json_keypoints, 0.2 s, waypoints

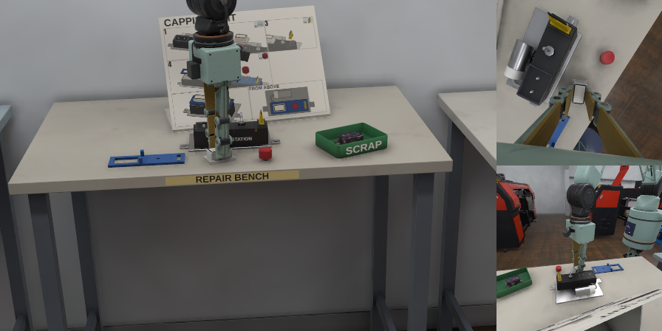R 721 410 36, 0 0 -100, 35 -94 0, 30. Camera 725 -1383 702, 3 93 -37, 100 -5 -4
{"arm": {"points": [720.8, 409.8, 155.9, 712.0, 433.2, 35.9, 729.6, 385.9, 35.9]}}

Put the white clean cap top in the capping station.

{"arm": {"points": [718.3, 421.3, 195.4, 715.7, 430.8, 75.4, 721.1, 411.5, 75.4]}}
